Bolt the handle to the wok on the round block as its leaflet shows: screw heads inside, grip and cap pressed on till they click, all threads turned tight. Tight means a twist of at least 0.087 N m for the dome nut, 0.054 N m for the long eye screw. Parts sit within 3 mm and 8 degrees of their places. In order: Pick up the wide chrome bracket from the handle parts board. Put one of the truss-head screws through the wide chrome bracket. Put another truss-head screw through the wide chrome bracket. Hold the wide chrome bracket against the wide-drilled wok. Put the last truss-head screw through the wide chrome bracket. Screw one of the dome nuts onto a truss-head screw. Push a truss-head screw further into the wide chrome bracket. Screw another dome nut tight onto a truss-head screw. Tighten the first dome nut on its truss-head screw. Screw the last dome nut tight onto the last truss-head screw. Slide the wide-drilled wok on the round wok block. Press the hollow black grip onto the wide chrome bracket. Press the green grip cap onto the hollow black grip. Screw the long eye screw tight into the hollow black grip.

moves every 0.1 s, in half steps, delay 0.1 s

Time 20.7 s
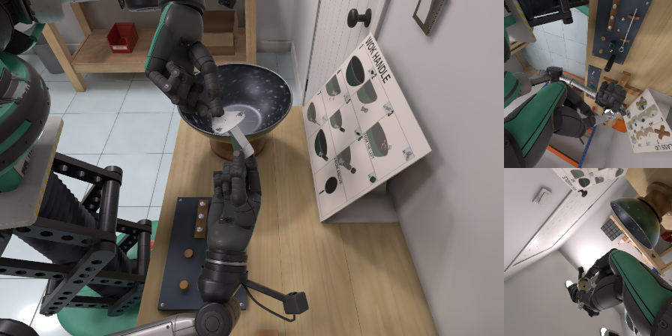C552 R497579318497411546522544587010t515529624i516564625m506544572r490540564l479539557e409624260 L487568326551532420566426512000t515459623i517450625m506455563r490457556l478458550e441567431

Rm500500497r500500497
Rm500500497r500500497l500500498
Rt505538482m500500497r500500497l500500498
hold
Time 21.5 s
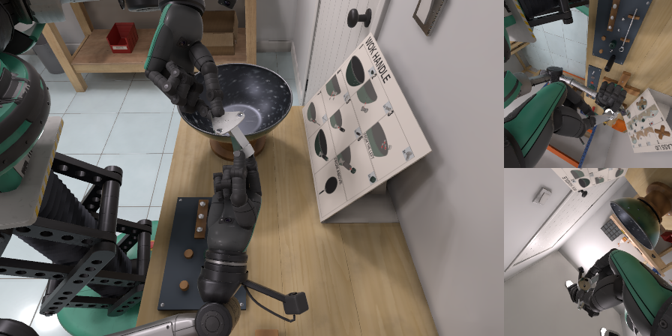C552 R497580318497411546522544587010t515529624i515564625m507544565r490541557l478541552e409624260 L487568326551532420566426512000t515461624i517449625m506455563r490457556l478458550e441567431

Lt500501499i499498499
Rm500501499r500501499 Lt501502499i500498499
Lt501509500i499490500m500501504r500501504l500501503
Li498488500
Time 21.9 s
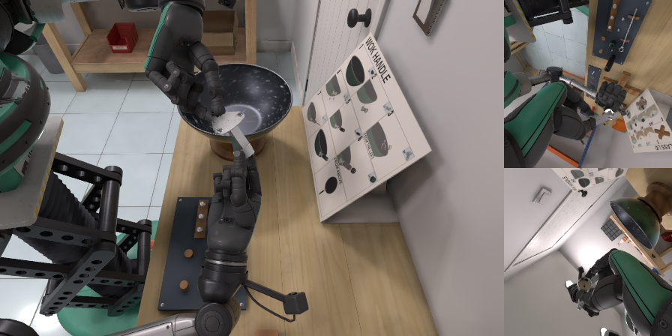C552 R497580318497411546522544587011t516529624i515564625m507545563r490542556l478542551e409624260 L487568326551532420566426512000t515464623i517445624m506456563r490457557l478458551e441567431

Lt500506501i498491501m500501508r500502507l501502506
Li499497501l500501503
Lr500499503
Li500501500m500500502r500500502l500500502
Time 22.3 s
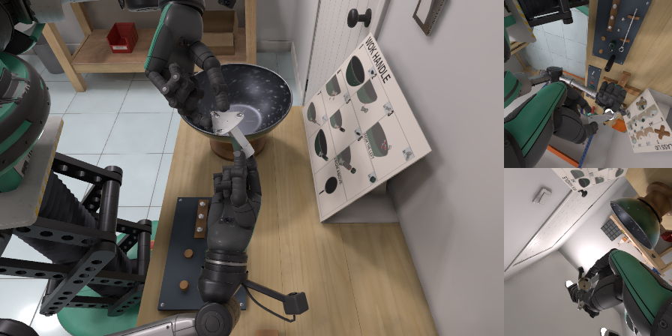C552 R497580318497411546522544587011t516529624i515564625m507545563r490542556l478542551e409624260 L487568326551532420566426512009t515470624i515436626m506457570r490459563l478460556e441567431

Lm500500502r500500502
Lm500500502
Lm500500502r500500501l501500502
L492494511t500505500i500494500m500500502r500501501
L480488527t500511500i500489500
L472482542t500510500l500501501
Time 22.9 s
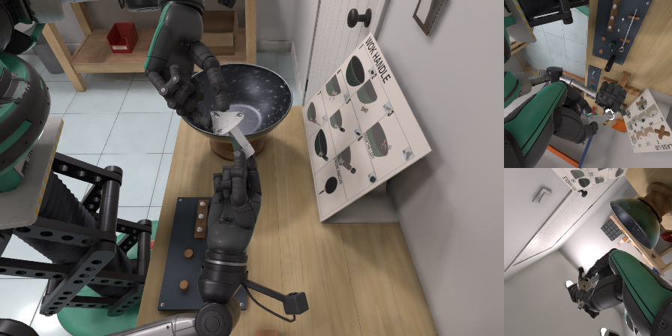C552 R497580318497411546522544587011t516529624i515564625m507545563r490542556l478542551e409624260 L487568327551532420566426512010t515471624i515436625m506457574r490459565l479460559e441567431

L468480549
L474484539
L487492519
R502500499
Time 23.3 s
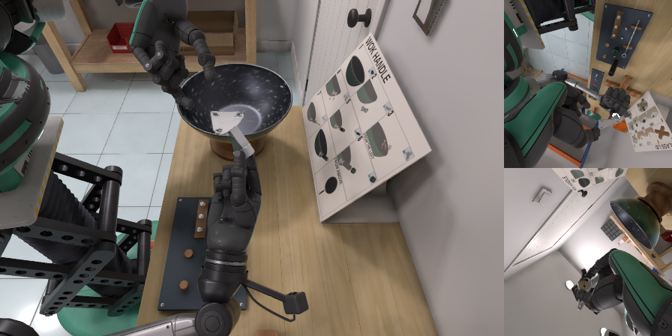C552 R497579318497411546522544587011t516529624i515564625m507545563r490542556l478542551e409624260 L481564336551532420566426513024t515481624i515426626m506457574r490460566l478461560e436568439

hold
hold
hold
hold
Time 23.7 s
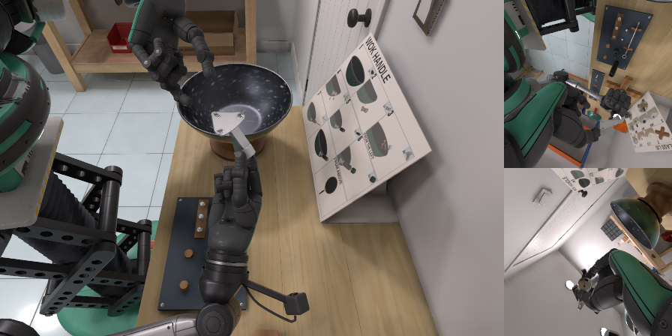C552 R497580318497411546522544587011t516529624i515564625m507545563r490542556l478542551e409624260 L481564336551532420566426513025t515481624i515426626m506457574r490460566l478461560e437568439

L498498501
L500498500
hold
L500498500
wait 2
Lt500503501i499495501
Lt500513502i499485502
Lt500523501i500477500
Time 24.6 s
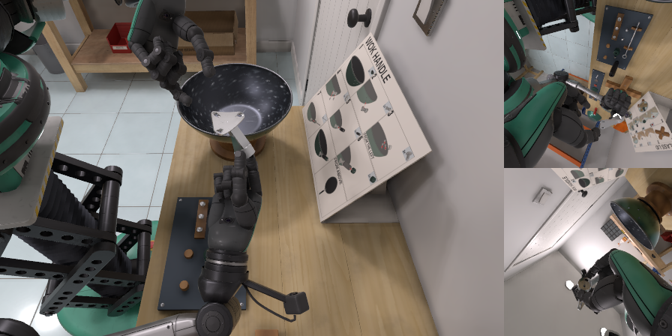C552 R497580318497411546522544587011t516529624i515564625m507545563r490542556l478542551e409624260 L481564336551532420566426513028t515483625i515423626m506457574r490460566l478461560e437567439

Lt500526498i500475497
Lt500519497
Li500492498
hold
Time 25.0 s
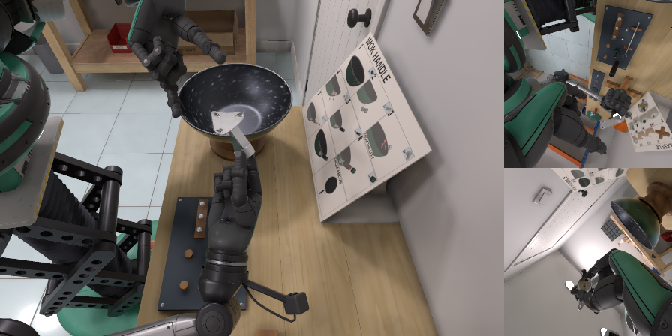C552 R497580318497411546522544587011t516529624i515564625m507545563r490542556l478542551e409624260 L481564336551532420566426513066t515508624i515397624m506457574r490460566l478461560e437567439

hold
B500501501
B501509505
B503524514
B505538522
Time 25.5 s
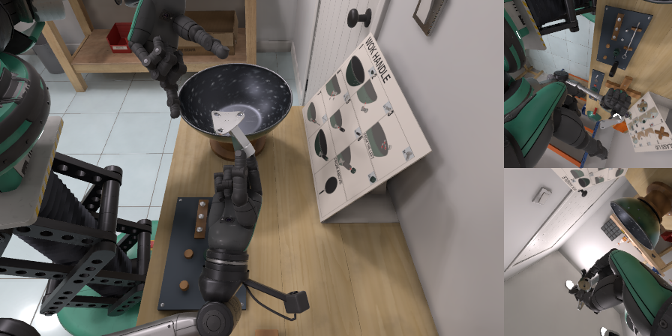C552 R497580319497411545521544587011t516529624i515564625m507545563r490542556l478542551e409624261 L481564337552533421566426513071t515512623i515395624m506457574r490460566l478461560e436567440

B505546527
B505546527
B504538522
B503523513
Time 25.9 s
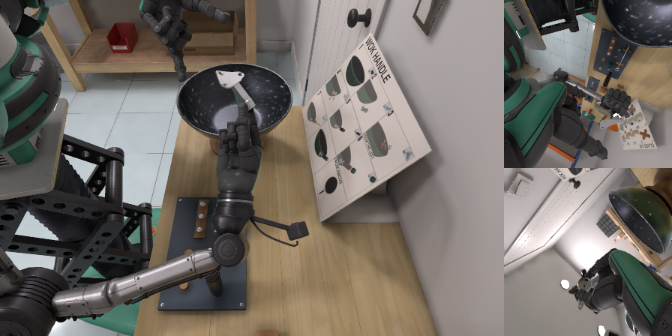C552 R497580347494411546515545588011t516529624i515564625m507545563r490542556l478542551e413624281 L479564363557532424565426518071t515512623i515395624m506457574r490460566l478461560e427567461

hold
hold
hold
hold
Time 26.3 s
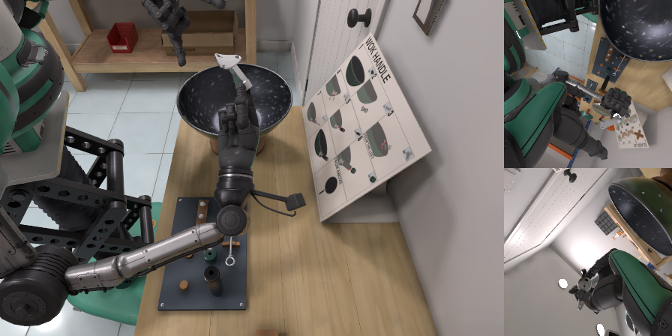C552 R496580353493411545513544589011t516529624i515564625m507545563r490542556l478542551e414624287 L478564370559532426565426519071t515512623i515395624m506457574r490460566l478461560e424567468

hold
R498498505500500500500t503537483i507463481r499501499
R499498498
hold
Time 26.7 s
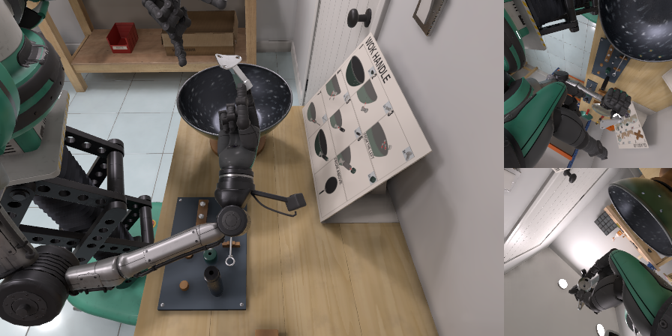C552 R496579354493411545513544589011t515529624i515564626m507545563r490543556l478542551e414624288 L478564371559532426565426519071t515512623i515395624m506457574r490460566l478461560e424567469

hold
hold
hold
hold
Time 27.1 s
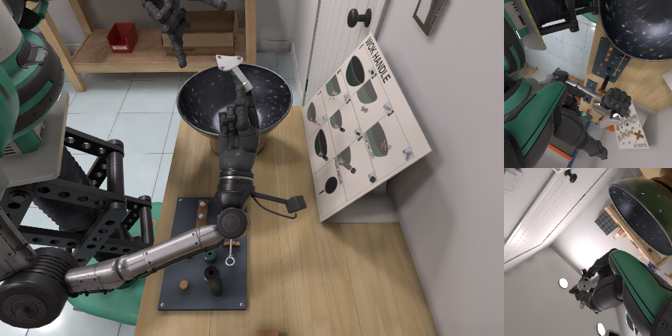C552 R496579353493411545513544589010t513529624i516564626m507545563r490543556l478542551e414624288 L478564370559532426565426519071t515512623i515395624m506457574r490460566l478461560e424567468

Rt507537483i506463481
hold
hold
hold
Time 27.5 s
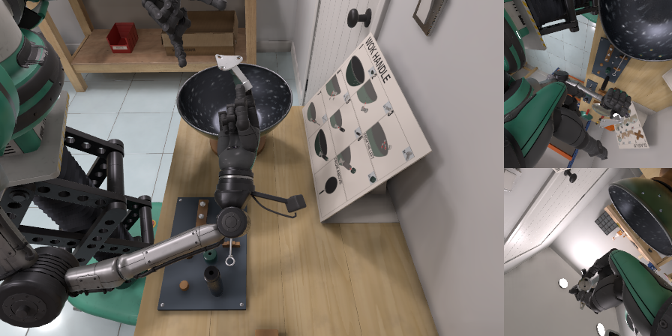C552 R496579354493411545513544589010t514529624i516564626m507545563r490543556l478542551e414624288 L478564370559532426565426519071t515512623i515395624m506457574r490460566l478461560e424567468

hold
hold
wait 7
Rt507537483
hold
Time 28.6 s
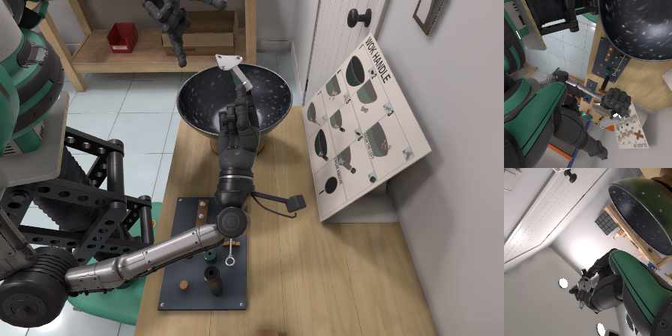C552 R496579354493411545513544589011t515529624i516564626m507545563r490543556l478542551e414624288 L478564370559532426565426519071t515512623i515395624m506457574r490460566l478461560e424567468

hold
hold
hold
hold
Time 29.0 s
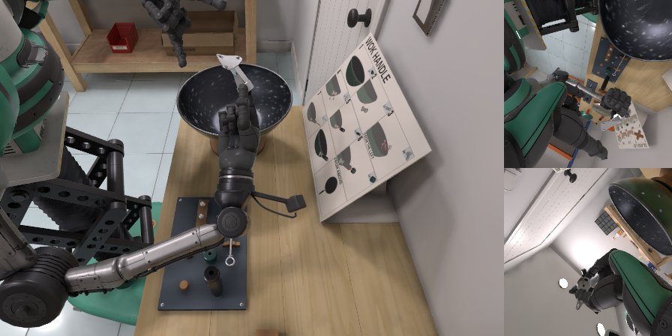C552 R496579354493411545513544589011t518529625i515564625m507545563r490543556l478542551e414624288 L478564370559532426565426519071t515512623i515395624m506457574r490460566l478461560e424567468

hold
hold
Rt501537483
hold
hold
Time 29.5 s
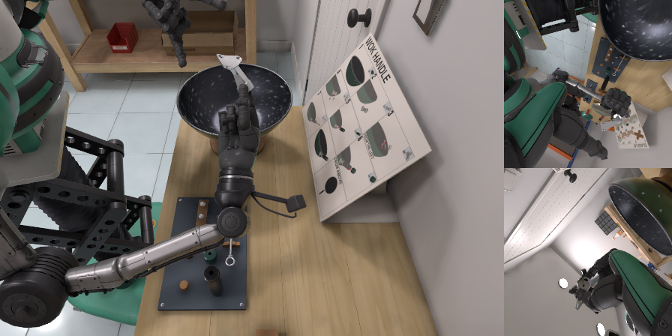C552 R496579354493411545513544589011t518529625i515564625m507545563r490543556l478542551e414624288 L478564370559532426565426519071t515512623i515395624m506457574r490460566l478461560e424567468

hold
hold
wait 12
Rt501537483
hold
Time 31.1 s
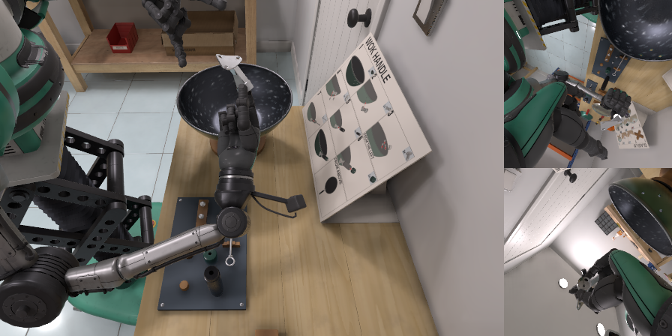C552 R496579354493411545513544589011t517529624i515564625m507545563r490543556l478542551e414624288 L478564370559532426565426519071t515512623i515395624m506457574r490460566l478461560e424567468

hold
hold
hold
hold
